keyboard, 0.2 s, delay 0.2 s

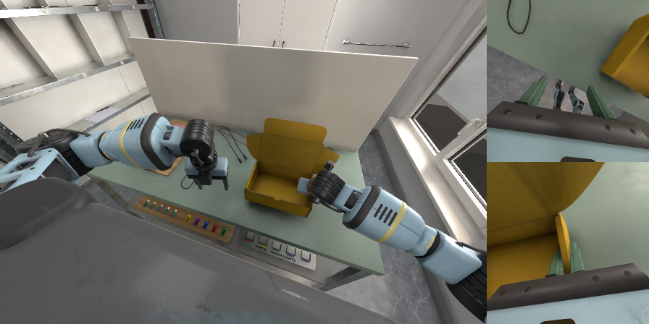R 255 523 359, 19 83 52, 94 0 -34, 9. L -98 436 319, 3 99 10, 100 -2 -6, 75. Base. Camera 1425, 0 71 70, 100 0 0

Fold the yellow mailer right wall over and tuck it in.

R> x1 L> a28 w34 k3 q6 j1 z3
